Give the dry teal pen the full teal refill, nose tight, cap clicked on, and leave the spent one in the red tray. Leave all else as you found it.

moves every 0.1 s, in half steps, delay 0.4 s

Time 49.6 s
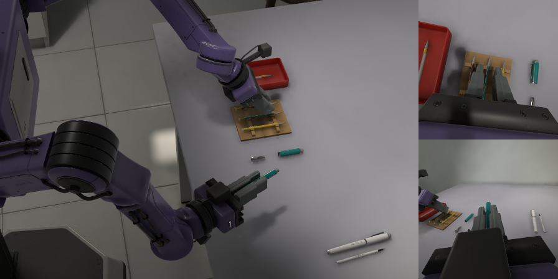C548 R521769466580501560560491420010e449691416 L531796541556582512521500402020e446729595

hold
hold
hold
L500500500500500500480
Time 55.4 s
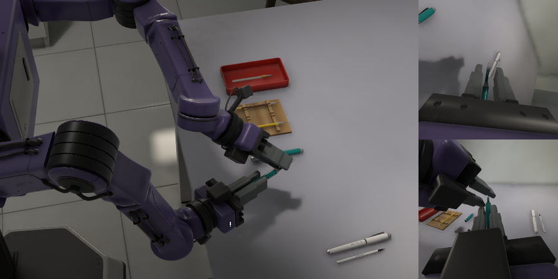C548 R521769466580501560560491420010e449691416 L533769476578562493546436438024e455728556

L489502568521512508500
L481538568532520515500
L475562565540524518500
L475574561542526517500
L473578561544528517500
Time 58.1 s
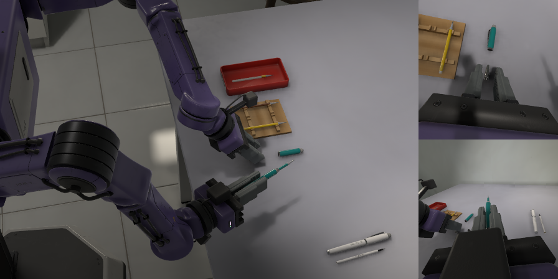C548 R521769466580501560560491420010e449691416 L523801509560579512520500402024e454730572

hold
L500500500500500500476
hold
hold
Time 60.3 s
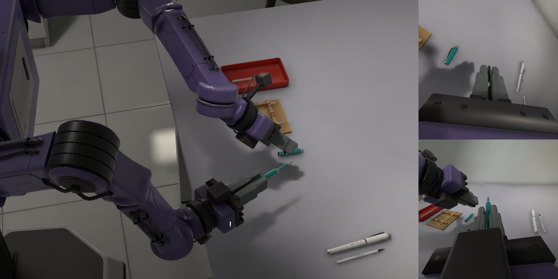C548 R521769466580501560560491420010e450691416 L541776493574567500543453423009e455730563

L483488474
hold
L495498494498500500500
hold
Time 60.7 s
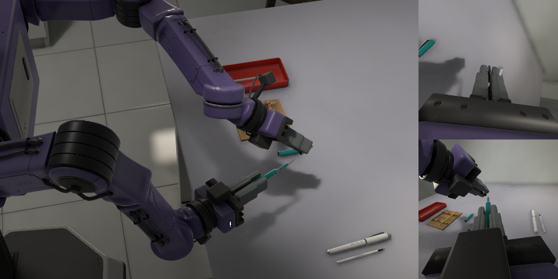C548 R521769466580501560560491420010e450691416 L545770487579561498546439436009e455730558

hold
L500500500
L493498495502500498500
L480498486504500496500
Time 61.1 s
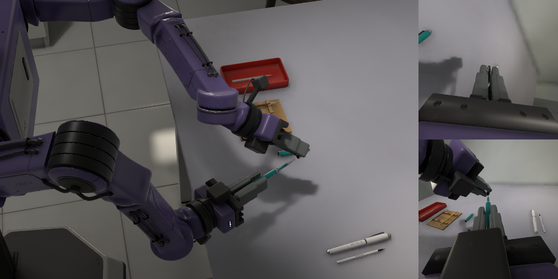C548 R521769466580501560560491420010e450691416 L543768484580560498546436438009e455730556

L469496477503500494500
L463498474
L467498477
L476502485
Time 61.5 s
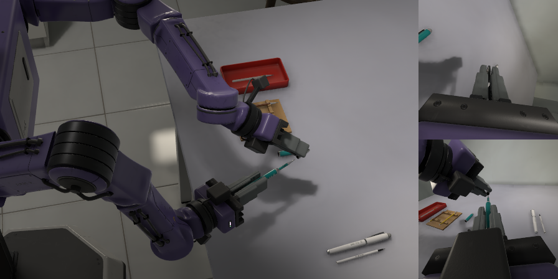C548 R521769466580501560560491420010e450691416 L542768483581559498545436438009e455729556

L485502490
L489502491
L491500491
L491498491
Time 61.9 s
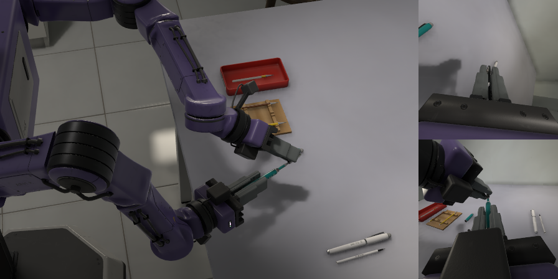C548 R521769466580500560560491420010e450691416 L537768480582557498544435438009e455728555

L491498491
L489498493
L489500493
L487502489498502502500
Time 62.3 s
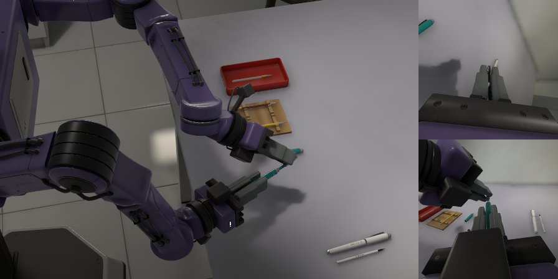C548 R521769466580501560560491420010e450691416 L536768478582557498544435438009e455728555

L487502487498504504500
hold
hold
hold
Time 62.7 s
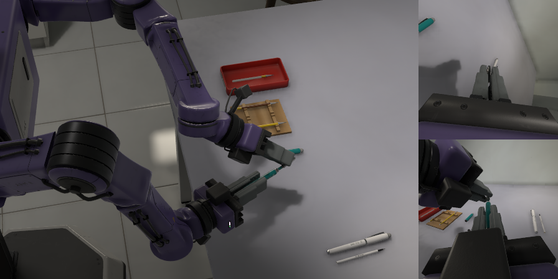C548 R521769466580500560560491420010e449691416 L535768478582557499544435438009e455728554

hold
L498502498495502507500
L507502505493502509500
L509502509
L511502509
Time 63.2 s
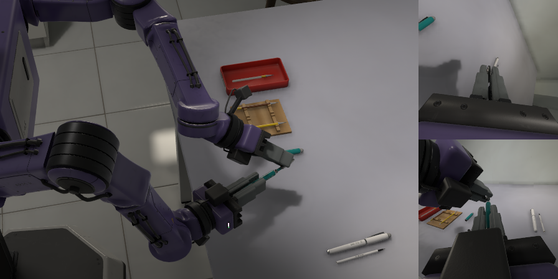C548 R521769466580501560560491420010e449691416 L535768477581558498544436438009e455728554

hold
hold
L502500502
hold
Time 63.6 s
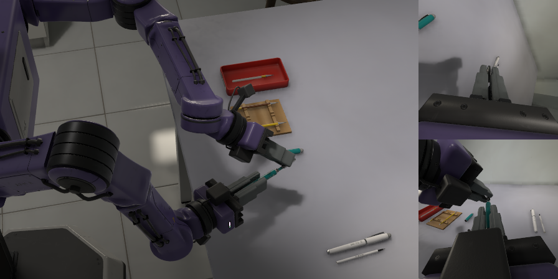C548 R521769466580501560560491420010e449691416 L536768478579561496546436439009e455729555

hold
hold
L493500495
L487500491
L485500490
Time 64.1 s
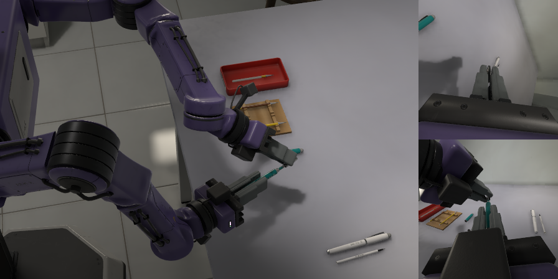C548 R521769466580501560560491420010e450691416 L536769478579561496546436439009e455729555

L487500493
L492500497
L496498498
hold
L500498498
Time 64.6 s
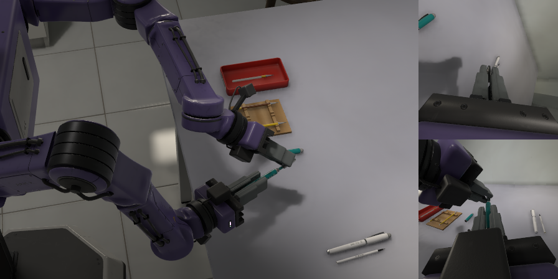C548 R521769466580500560560491420010e450691416 L535769477579561496546436439009e455729555

L497500494498502502500
L495502494498504504500
L495502494
L498502498498502502500
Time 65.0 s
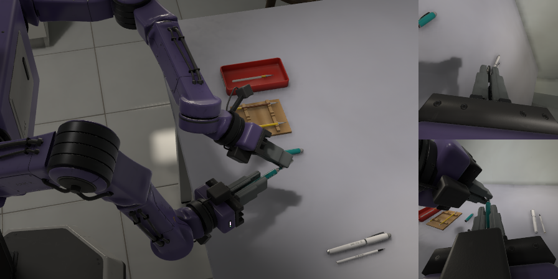C548 R521769466580500560560491420010e450691416 L534768477579561496546436439009e455729555

hold
L500500500
hold
hold
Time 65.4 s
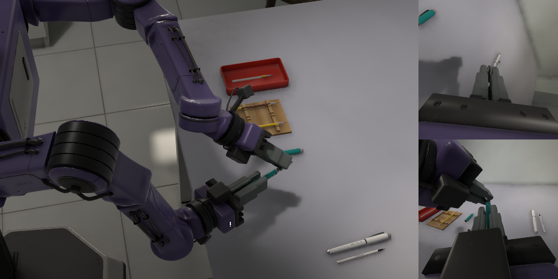C548 R521769466580501560560491420010e450691416 L534769476578562494546436439009e455729555

L496500496
L491500495
L491498495
L492498497
L494496499
L496496500
L498496502
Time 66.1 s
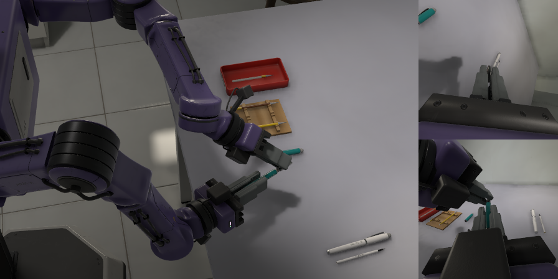C548 R521769466580501560560491420010e449691416 L533769476578562494547436439009e455729555

L498496502
L496498500502498498500
L496500496
hold
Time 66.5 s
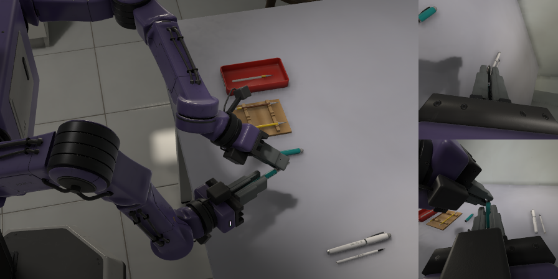C548 R521769466580500560560491420010e450691416 L532768476578562494547436439009e455728555

hold
hold
hold
R502500502537502528500e496506478
R502500502573502556500
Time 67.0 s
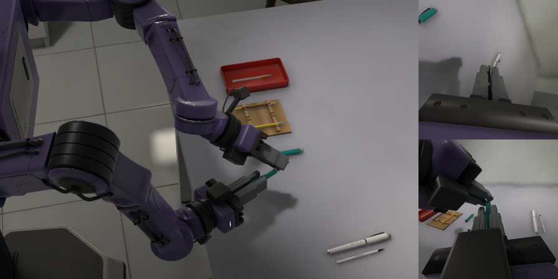C548 R521769466580500560560491420010e450691416 L532768475579562495547436439009e455728555

R502500502605502579500
R500498500619502589500 L496498496502498500500
R500498500625500593500
R500498500627500594500e475546416
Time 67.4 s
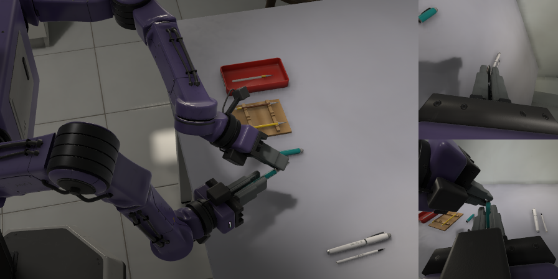C548 R521769466580500560560500420010e449692416 L532769475579561495547436439009e455728555

R500498500627500594500 L496496498
R500498502627500594500 L496496498500500498500
R502498502627500594500
R502498500627500594500
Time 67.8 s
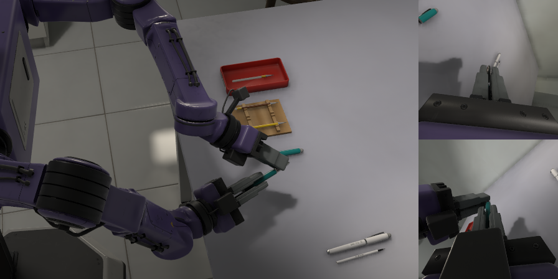C548 R521769466580500560543569441010e447697404 L532769475579561496547436439009e455728554

R502498500625500595500
R502498500625500595500
R502498500625502595500 L498498496
R500498500625502595500 L497498494502502500500
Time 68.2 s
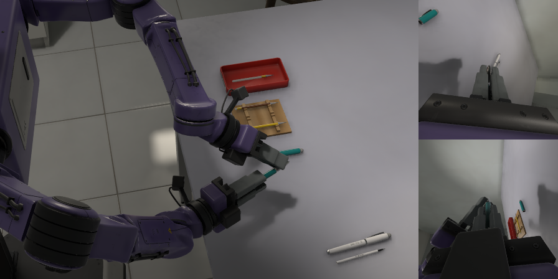C548 R521769466580500560493599509010e441707390 L532768476579561496546436439009e455728554

R500498500625502595500
R500498500627500594500
R500498500627500594500
R502498500627500594500
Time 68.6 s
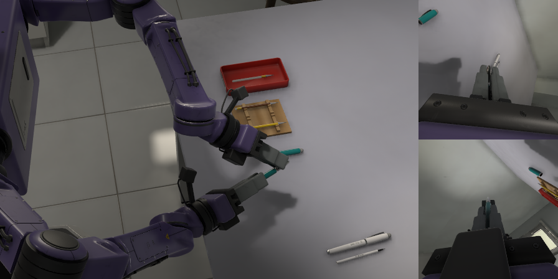C548 R521769466580500560452559565010e437716382 L532768476579561496546436439009e455728554

R502498500625500595500 L498500496500502500500
R502500500625500595500
R502500500625500595500
R502500500627502594500 L498500498
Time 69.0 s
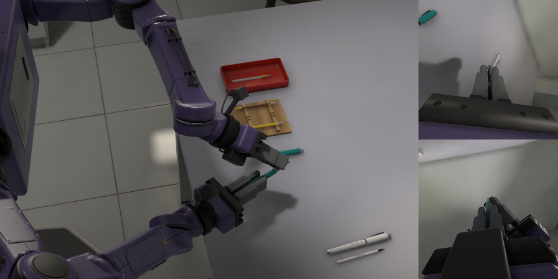C548 R521769466580500560441481579010e433724378 L532768475580560497546436439009e455728554

R502500500627502596500 L498500498498502500500
R500500500627502596500 L498500498
R500500500625500595500 L498502498498502502500
R500500500625500595500
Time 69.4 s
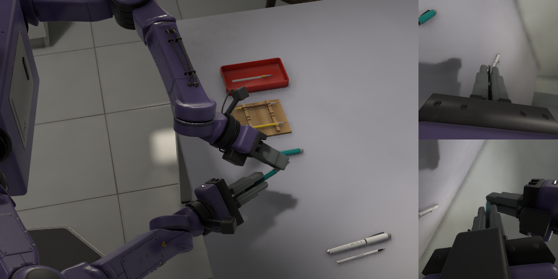C548 R521769466580500560468415542010e431729376 L532768475580560496546436438009e455728554

R502500500625500595500 L498500500
R502498500627500594500
R500498500627500594500
R500500500627500594500 L498500502
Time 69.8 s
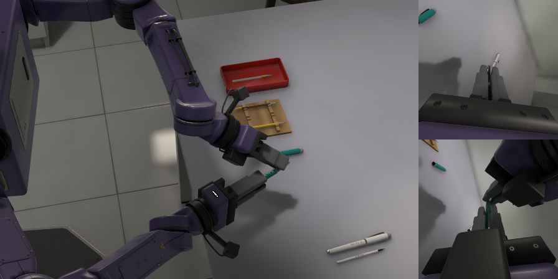C548 R521769466580500560516404479010e429733375 L532768475579561495546436439009e455728554

R500500500627500594500 L498500502500498500500
R500500500621500591500
R502500500590500568500
hold
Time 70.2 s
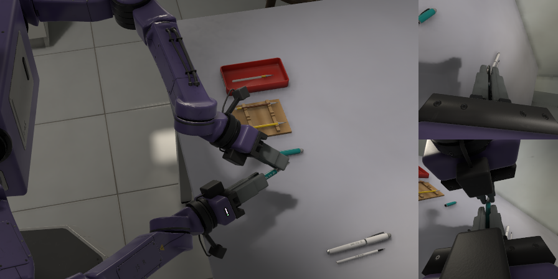C548 R521769466580500560553454429010e428736374 L532768475579561495546436439009e455728554

hold
hold
hold
hold
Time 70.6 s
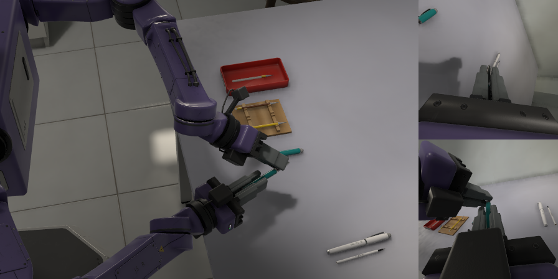C548 R521769466580500560559515421010e427738374 L532768475579561496546436439009e455728554

L500500500500500500511
hold
hold
hold
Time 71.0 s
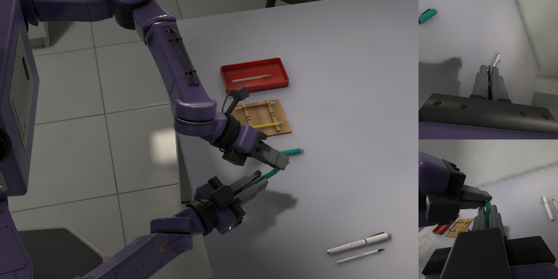C548 R521769466580500560558522422010e427738374 L532768475579561496546436439009e455728554

R498498500496500496500
R498498500465500474500
R498500500428500446500
R500500500397500423500
R500500502381500411500
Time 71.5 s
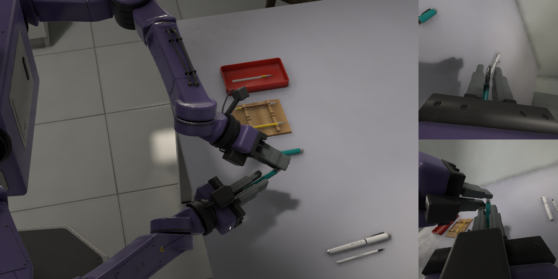C548 R522769466580500560558522422010e427738374 L532768475579561496546436439020e455728554

R500500500377500407500 L502500500
R500500500375500405500
R500500500375500405500
R500500500373500406500
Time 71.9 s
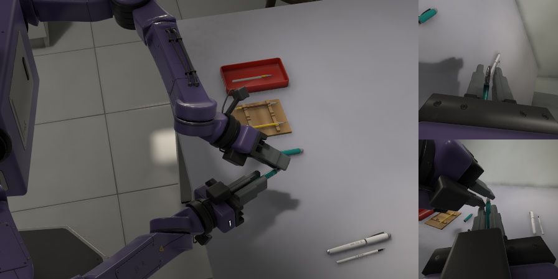C548 R521769466580500560557470424010e428736374 L532768475579561496546436439020e455728554

R500500502373500406500 L502500500500502500500
R500500500373500406500
R500500500375500405500
R500500500375500405500
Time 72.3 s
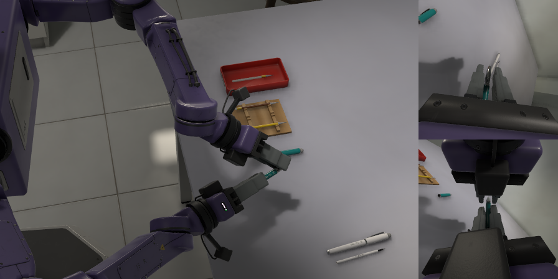C548 R521769466580500560526410466010e429733375 L532768475579561496546436439020e455728554

R500498500375500403500 L500500502
R500498500373500404500
R500498502373500404500
R500500502373500406500 L500500500
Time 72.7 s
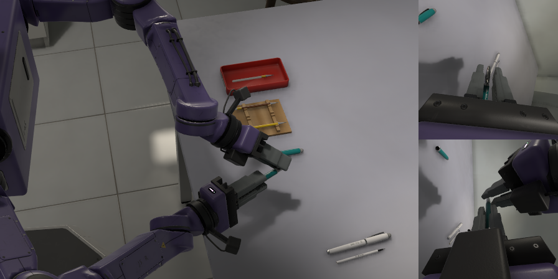C548 R521769466580500560478407530010e431729376 L533768475579561495546436439020e455728554

R500500500373500406500
R500500500373500406500
R500500500373500406500 L500500500
R500500500373500406500
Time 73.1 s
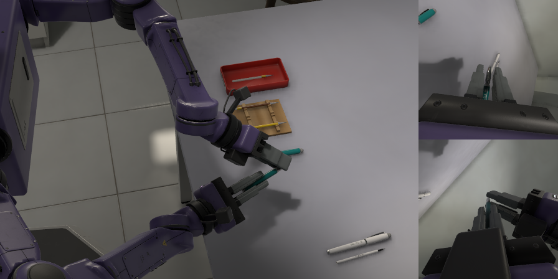C548 R521769466580500560444464575010e433724378 L533768475579561495546436439020e455728554

R500500500375500405500e526444535
R500500500373500406500 L500502502
R500500500373500406500
R500500500373500406500
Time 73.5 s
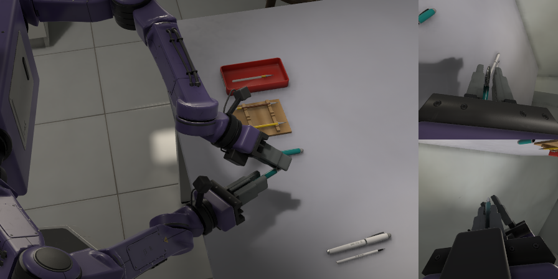C548 R521769466580500560447544572010e436718381 L533768475579561495546436439020e455728554

R500500500373500406500
R500500500373500406500
R500500500373500406500e530440573
R500498500375500405500
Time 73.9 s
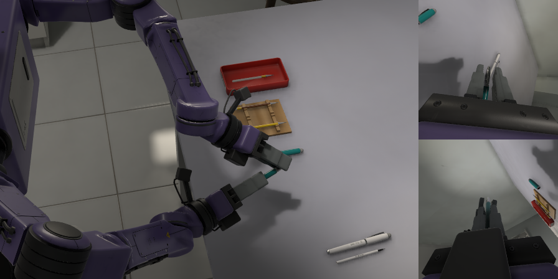C548 R521769466580500560483596522010e440709387 L533769475579561495546436439020e455728554

R500500500375500405500
R500498500375500405500 L500500500
R500500500373500406500
R500500500379500409500e521460594
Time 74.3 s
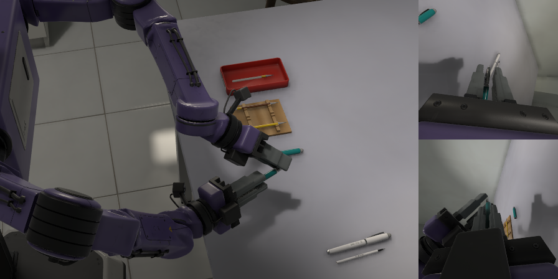C548 R521769466580500560530586459010e445700397 L533769475579561495546436439020e455728554

R500500502410500432500
R500498502445500458500
hold
hold
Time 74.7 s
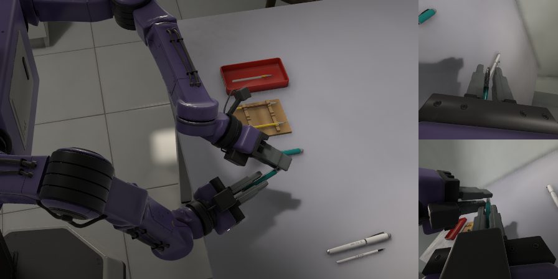C548 R521769466580500560558521422010e448693410 L533769475579561495546436439020e455728554

hold
R500500500 L500500500500500500480
hold
hold
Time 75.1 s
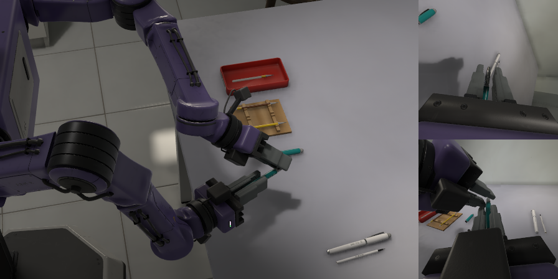C548 R521769466580500560559491420010e450691416 L533769475579561495546436439020e455729554

hold
R500500500507500505500
R500500500537500528500
R500500500572500554500
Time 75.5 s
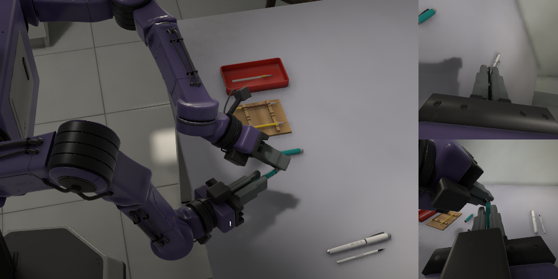C548 R522769466580500560560491420010e450691416 L533769475579561495546436439009e455729554

R498500500603500577500
R498500500619500589500
R498498500623500593500
R498498500625500593500 L498498500
R498498500625500593500e473552424
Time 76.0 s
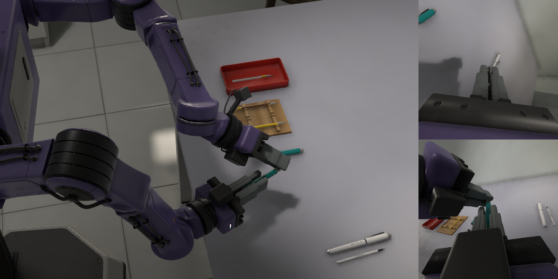C548 R522769466580500560558525422010e448694410 L533769476579561495546436439009e455729554

R498498500627500594500
R500498500627500594500
R500498500627500594500
R500498500627500592500
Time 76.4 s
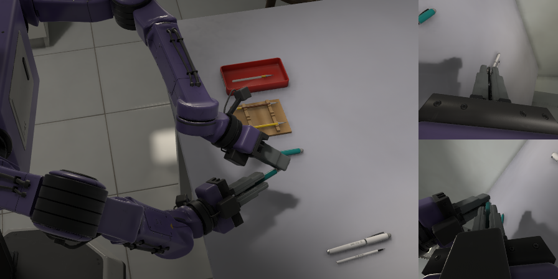C548 R521769466580500559528588461010e444701397 L533769476579561495546436439009e455729555

R500498500627500592500 L500498498
R500498500627500592500
R500498500625500595500
R500498500625500595500
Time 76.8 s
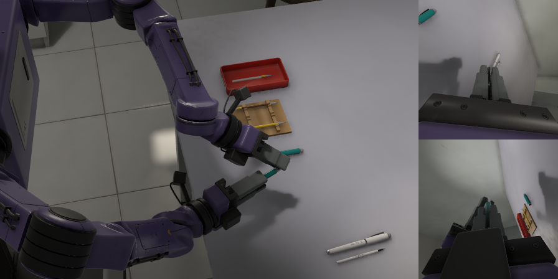C548 R521769466580501560481595525010e440710387 L533769476579561495546436439009e455729555

R500498500625500595500
R500498500627500594500
R500498500627500594500
R500498500627500594500
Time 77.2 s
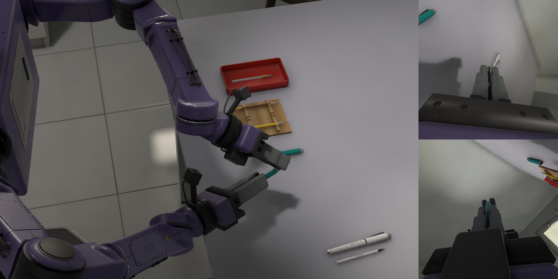C548 R522769466580501560445541573010e436719381 L533768475579561495546436439009e455728554

R500498500627502594500
R500500500627502594500
R500500500627502594500
R500500500627500594500
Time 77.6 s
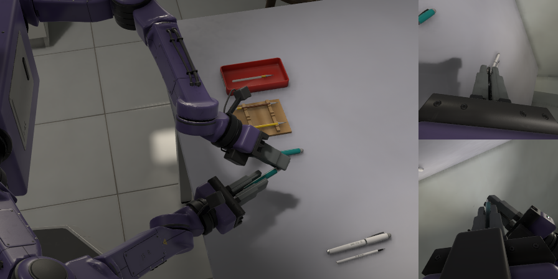C548 R521769466580501560445461574010e432725377 L533768475579561495546436439009e455728554

R500498500625500595500
R500498500625500595500
R500498500625500595500
R500500500627502594500
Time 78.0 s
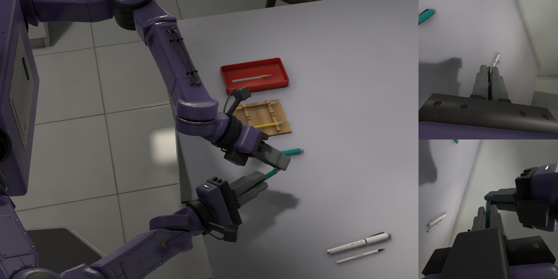C548 R521769466580500560480406527010e430730376 L533768475579561495546436439009e455728554

R500500500627502594500
R500500500627500594500
R500500500627500594500 L498500500
R500500500627500594500
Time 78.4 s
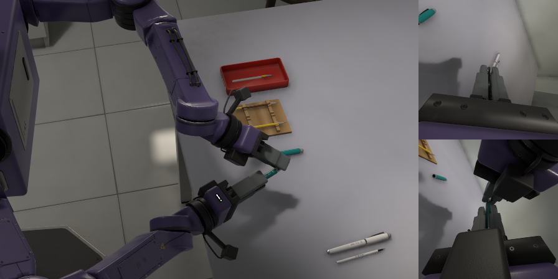C548 R521769466580500560528411463010e429734375 L533768475579561495546436439009e455728554

R500500500621500591500
R500500500590500568500
hold
R500500500524500517500
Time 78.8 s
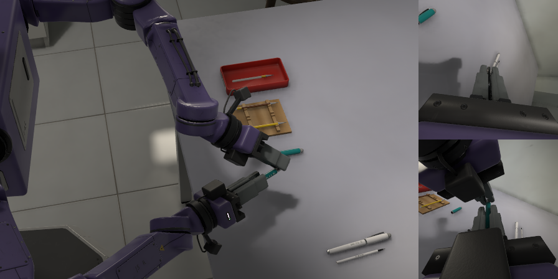C548 R521769466580500560558474423010e427737374 L533769475579561495546436438009e455728554

hold
hold
hold
hold
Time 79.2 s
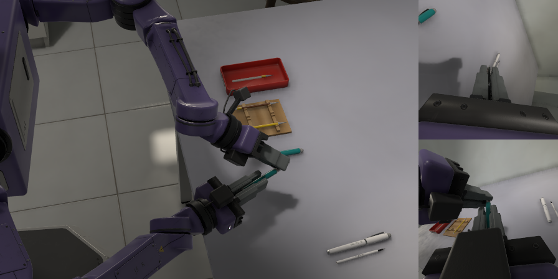C548 R521769466580500560558522422010e427738374 L533769475579561495546436439009e455728554

L500500500500500500511
hold
hold
hold
R500498500493500495500
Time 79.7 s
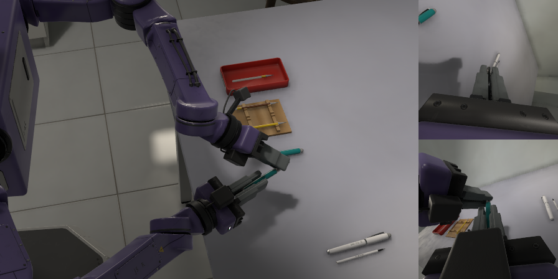C548 R521769466580500560558523422010e427738374 L533769475579561495546436439017e455728554

R500498500463500472500
R500498500428500446500
R500500500397500423500
R500500500382500413500
R500500500377500407500
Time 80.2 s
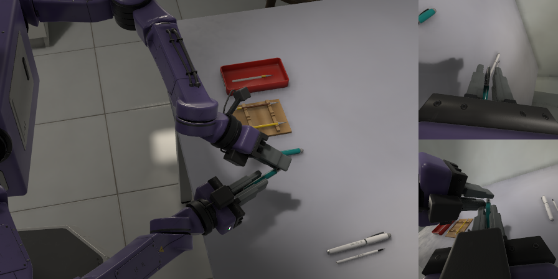C548 R521769466580500560558521422010e427738374 L533769475579561495546436438020e455728554

R500500500375500405500
R500500500375500405500
R500500500375500405500
R500500502373500406500
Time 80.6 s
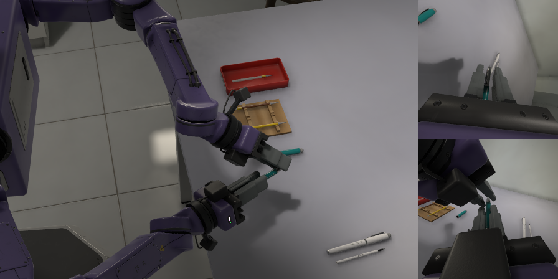C548 R521769466580500560552451430010e428736374 L533769475579561495546436438020e455728554

R500500502373500406500
R500500500373500404500
R500500500373500404500
R500498500375500403500
